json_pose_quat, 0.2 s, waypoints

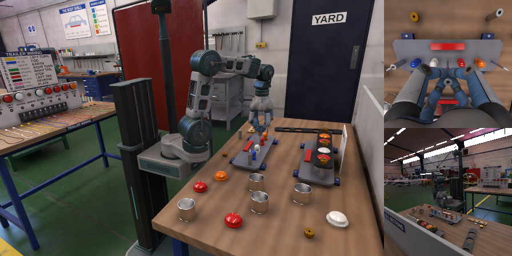R 415 212 132, 0 0 -100, 71 71 0, 11, tips 0 -15 156, 15 0 157, 0 15 156, -15 0 157. Base. Camera 642 -802 524, -48 80 -35, 87 49 -7
{"arm": {"position": [0.415, 0.212, 0.132], "rotation": [0.000, 0.384, 0.923, -0.001], "gripper": 0.011, "thumb": [0.000, -0.015, 0.156], "index": [0.015, 0.000, 0.157], "middle": [0.000, 0.015, 0.156], "ring": [-0.015, 0.000, 0.157]}, "base": [0.000, 0.000, 0.000]}

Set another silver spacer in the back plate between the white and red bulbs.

{"arm": {"position": [0.415, 0.212, 0.128], "rotation": [0.002, 0.382, 0.924, -0.001], "gripper": 0.000, "thumb": [0.000, -0.002, 0.149], "index": [-0.006, 0.000, 0.144], "middle": [0.000, -0.005, 0.144], "ring": [0.006, 0.000, 0.144]}}
